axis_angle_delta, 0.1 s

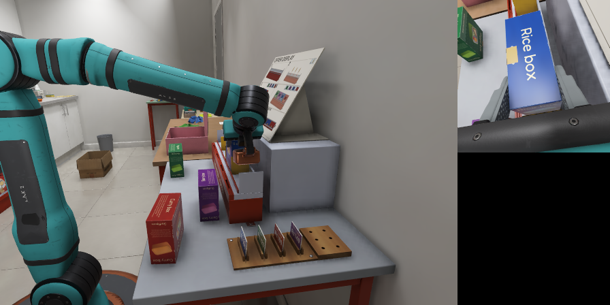R 530 259 184, -17 77 -61, 98 22 0, 53. Camera 563 -544 399, -8 95 -29, 100 7 -2

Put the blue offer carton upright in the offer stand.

position: 0.0 0.0 0.0; rotation: 0.85 0.53 -0.02 0.1; gripper: 7.6
